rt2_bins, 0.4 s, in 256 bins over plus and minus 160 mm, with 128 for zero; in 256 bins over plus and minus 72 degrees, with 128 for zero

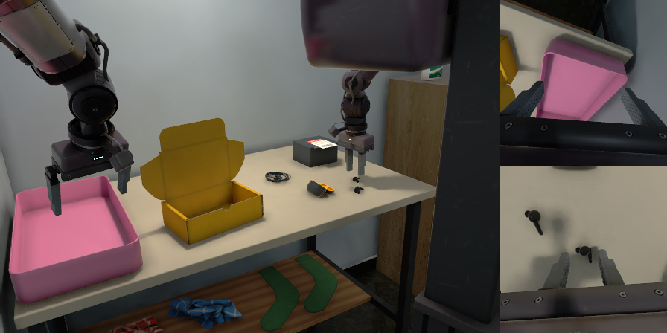R 406 -478 45, -1 -4 -100, 98 -19 0, 40. L 425 350 221, 42 0 -91, 0 100 0, 110. Base. Camera -265 586 500, 70 -63 -33, -68 -73 -5

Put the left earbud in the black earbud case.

0 129 131 111 128 128 128 163 128 128 128 128 128 128 0 128 128 128
